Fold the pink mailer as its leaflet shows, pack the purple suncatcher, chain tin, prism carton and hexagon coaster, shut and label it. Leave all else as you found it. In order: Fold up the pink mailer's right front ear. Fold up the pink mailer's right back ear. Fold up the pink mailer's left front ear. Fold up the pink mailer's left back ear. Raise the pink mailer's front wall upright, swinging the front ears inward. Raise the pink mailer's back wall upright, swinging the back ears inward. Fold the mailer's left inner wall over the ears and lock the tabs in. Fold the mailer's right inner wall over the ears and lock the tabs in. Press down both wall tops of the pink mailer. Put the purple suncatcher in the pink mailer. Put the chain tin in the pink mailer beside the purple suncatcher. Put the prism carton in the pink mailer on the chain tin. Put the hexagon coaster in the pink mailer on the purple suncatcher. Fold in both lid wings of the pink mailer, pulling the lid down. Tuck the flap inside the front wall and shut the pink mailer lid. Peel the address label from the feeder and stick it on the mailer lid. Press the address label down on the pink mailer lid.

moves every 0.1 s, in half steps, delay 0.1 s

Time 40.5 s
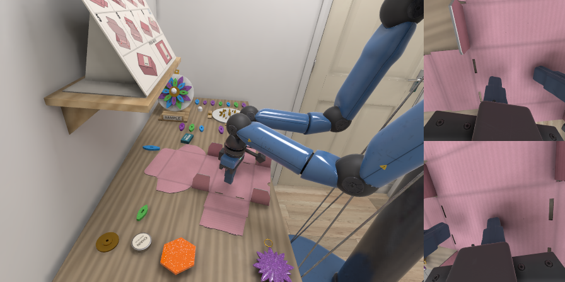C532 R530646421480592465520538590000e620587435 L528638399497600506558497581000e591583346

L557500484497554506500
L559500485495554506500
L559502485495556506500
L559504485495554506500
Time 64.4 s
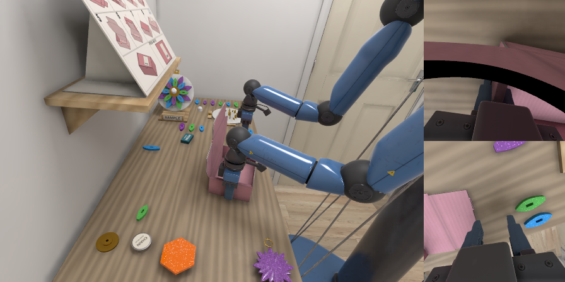C532 R549638486500600503525497597044e617585445 L525646390499600499524501597014e590583345

hold
hold
R496502499
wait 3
R499532501500500497500
R501556501
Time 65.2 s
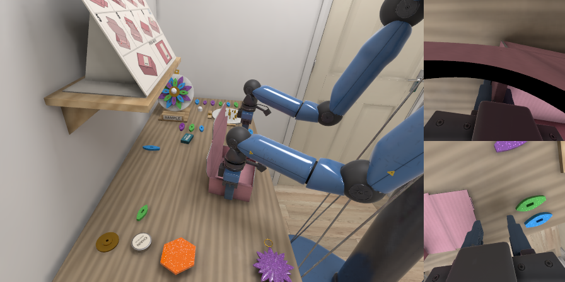C532 R549638486500600503525497597044e617586444 L525646390499600499524501597014e590583345

R500548500501498499500
R496528499
R494514495
R494506492
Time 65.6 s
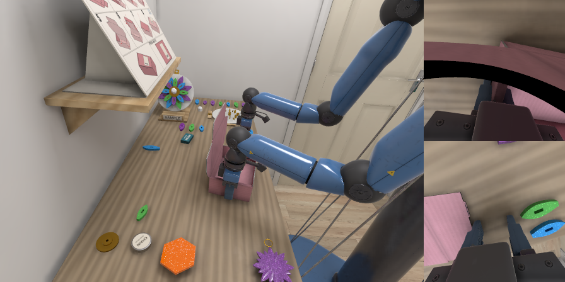C532 R550647486501600503524496597044e617586444 L525646390499600499524501597014e590583344

R491508484
R490508478
R492504482
R494502489496500499500 L505536491493500499500
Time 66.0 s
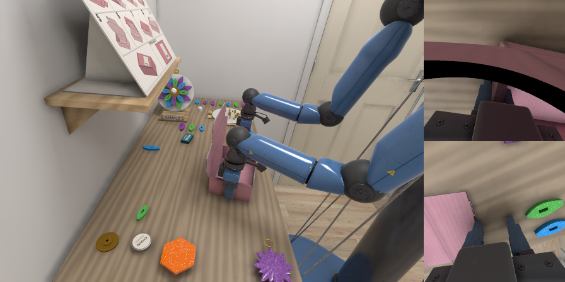C532 R549647484501600504524496597042e618586443 L525646390499600499524501597014e590583345

R494500489489500501500
R494496489480500504500
R494494486473500506500
R492492485471500506509
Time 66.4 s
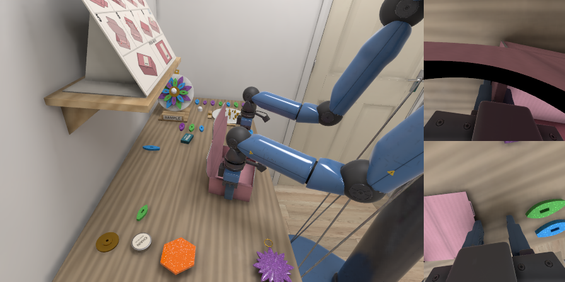C532 R549646484499600496524504597043e617586444 L525646390499600499524501597014e590583344

R492488485468498506500
R491484484466498507517
R489480471465498509500
R486482450465498506506
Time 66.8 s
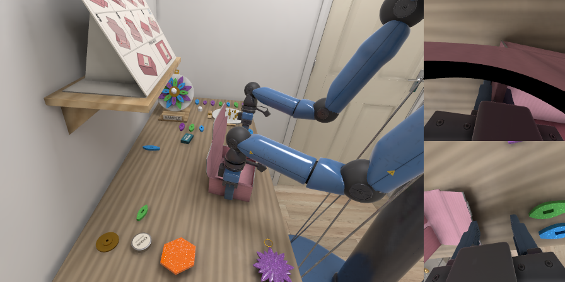C532 R548641482492595471523530592057e615584450 L525646390499600499524501597014e590583344

R482492436472498504500
R481494434480498504500
R481482437483500504500
R481472437483500504500
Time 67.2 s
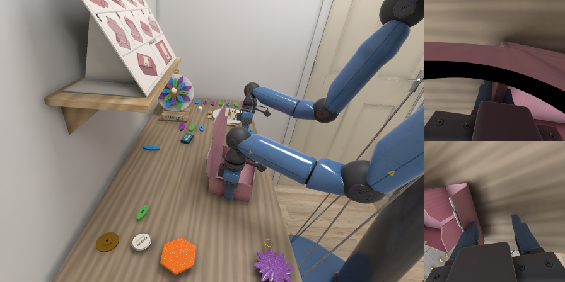C532 R545637469489589456521546586062e616585448 L525646389499600499524501597014e590583344

R481472434482498502500
R481474434482498502500
R481484434483500504500
R481494434485500502500
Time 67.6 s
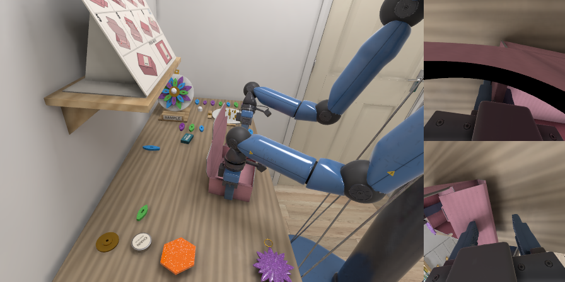C532 R542632457487583446520556581062e616585446 L525646389499600499524501597014e590583344

R481500437
R483504441501498499497
R483506450514498496500
R485506457524500494494
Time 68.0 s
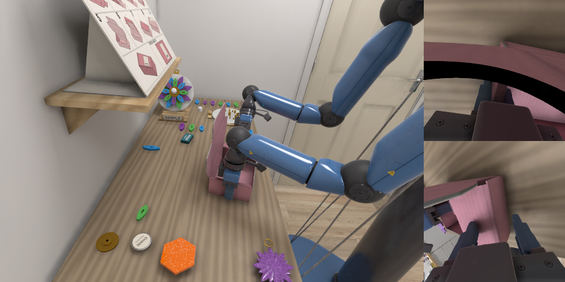C532 R539631443487581443519558579062e618586443 L525646389499600499524501597014e590583344

R489512471531500493500
R491522484533500490495
R491532492535500491500
R493540499535500491492
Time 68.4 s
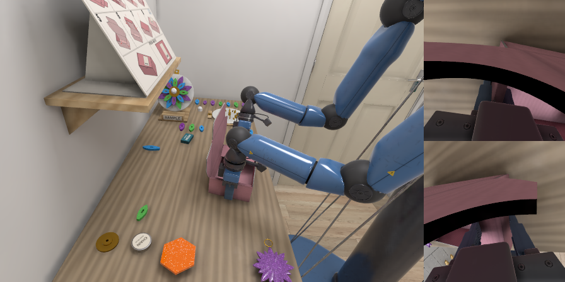C532 R537635437492594467523534591051e619586438 L525646389499600499524501597014e590583345

R496546504536500490500
R497550506535500491493
R496540507531500493496
R497532506526498491487
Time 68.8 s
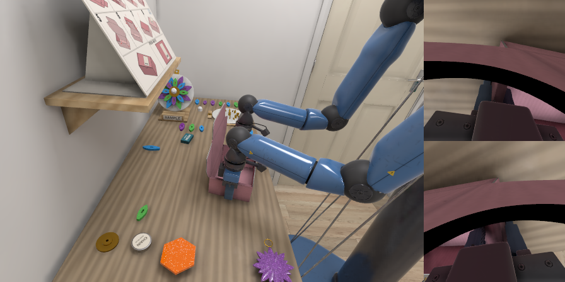C532 R538643438498600492524508597037e617586435 L525646389499600499524501597014e590583345

R498514511518500495500
R500504518510500498472
R500500521507500498500
R500500521507500498500
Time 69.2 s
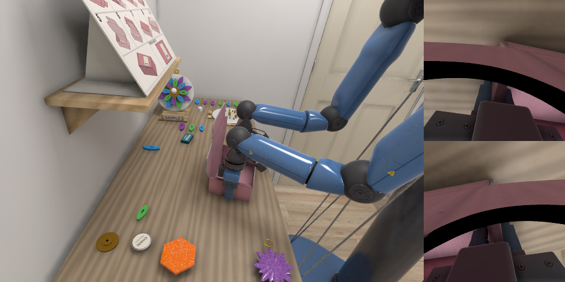C532 R538644441501600501524499597019e617586435 L525646389499600499524501597014e590583345

R498502511507500498493
R496502510504500498493
R498502509504500498494
hold
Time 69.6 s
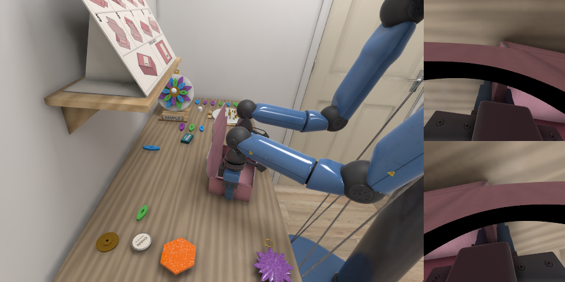C532 R539644442501600502524498597013e617586435 L525646389499600499524501597014e590583345

hold
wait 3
R498510509504500498504
R502518507
R503528505
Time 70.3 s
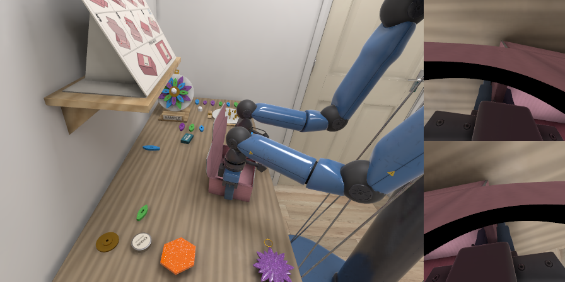C532 R539644442501600502524498597013e617586435 L525646389499600499524501597014e590583345

R504536504
R507542504503498497504
R509546502
R507540504
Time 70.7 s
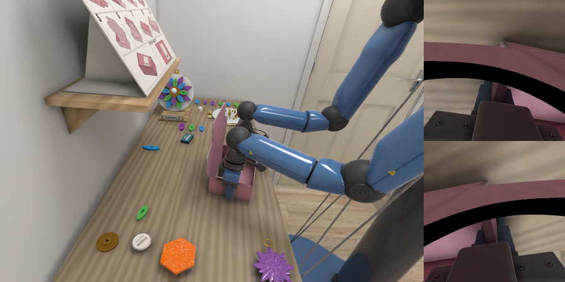C532 R539646441500600502525499597014e617586435 L525646389499600499524501597014e590583345

hold
hold
R502520504507500495510 L501520496493500499510
R496506504507500495507 L499504499493500499507
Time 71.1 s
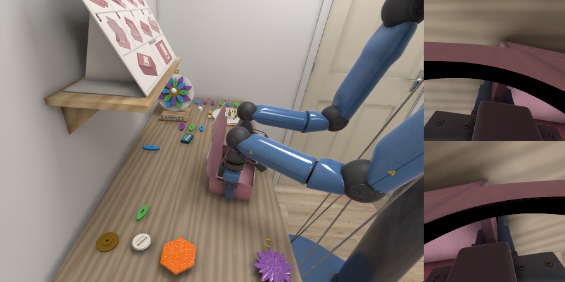C532 R539646442500600502524498597019e617586435 L525646389499600499524501597014e590583345

R494504497 L499500499
hold
R497504497
R499498499 L500496500
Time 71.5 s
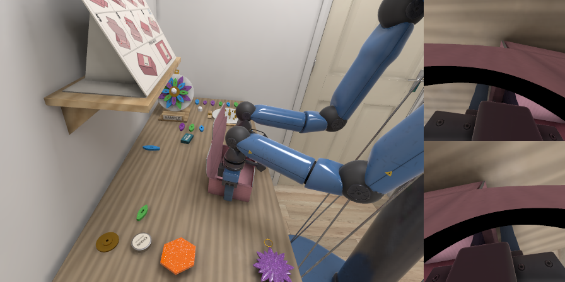C532 R538646442502600504524496597020e617586435 L524646389499600497524503597022e590584345

R499466499501500499500 L500466503496500499500
R499432499504500498500 L500430503494500500500
R497414497506500500500 L500414503493500502500
R501420499507500498500 L500420500493500502500
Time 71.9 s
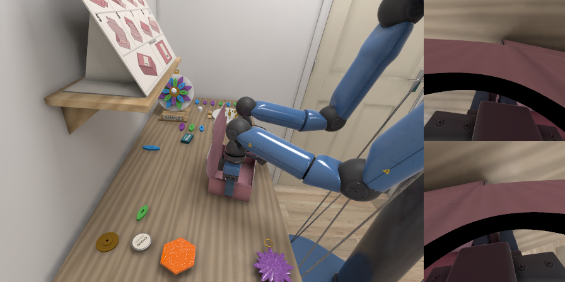C532 R538639442502600506524494597020e616586435 L524638389499600494524506597021e590583346

R505450510507500498500 L498450490493500502500
R507486519507500498500 L495486479492500500500
R505512515505500497500 L498514482494500500500
R505526507 L502526491
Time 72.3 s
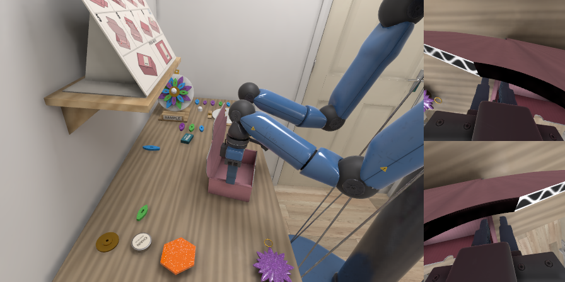C532 R539627444503599511524488596020e615586434 L524627387497599489524512596021e589582347

R506530500 L505530494
R510536501 L508534494
R510536501 L508534494
hold
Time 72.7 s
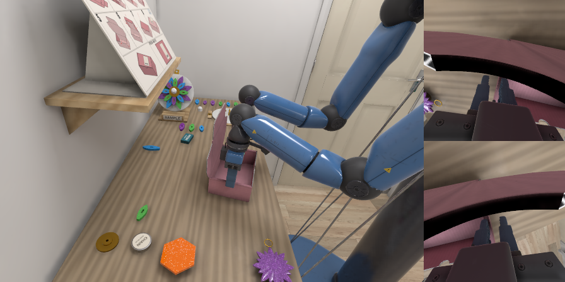C532 R539629444502599512524488596020e615585434 L524629387496599490524511597020e589582346

L507534493
hold
R509532502 L507530493
R504520501 L504518496
R501506501501500496500 L501504499496500499500
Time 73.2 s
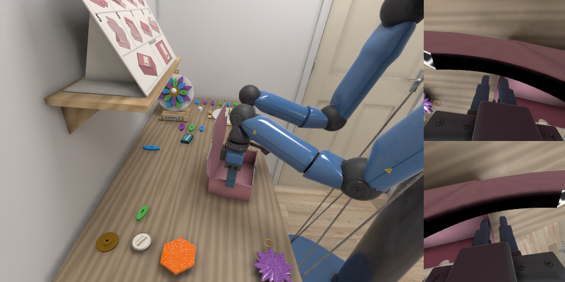C532 R539629444502599511524489596020e615586435 L524629387496599490524511597021e589583346

R500488500505500507500 L500488500498500509500
R500472500507500519500 L499470501502500518500
R500462500506500527500 L500460500506500527500
R503462500506500527500 L503462500506500527500
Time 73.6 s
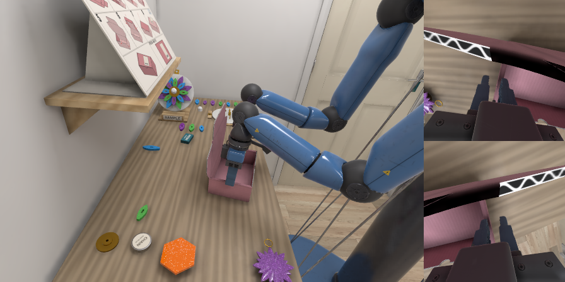C532 R538626444496599514525488596020e619587434 L524626387490599490523512597021e592584345

R501478499504500517500 L503478500504500517500
R497494500503500505500
R496502502 L496502502
L496502502
